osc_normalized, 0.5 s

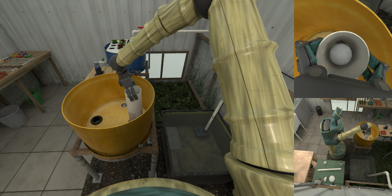R 742 -17 1001, -1 -30 -96, -100 0 1, 107. Base. Head -9 41. Camera 134 -13 1494, 74 -11 -66, -15 -99 0

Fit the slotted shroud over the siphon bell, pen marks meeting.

[0.009, 0.036, -0.028, 0.000, 0.000, 0.000, -0.76, 0.000, 0.000, 0.000, 0.000, 0.000]
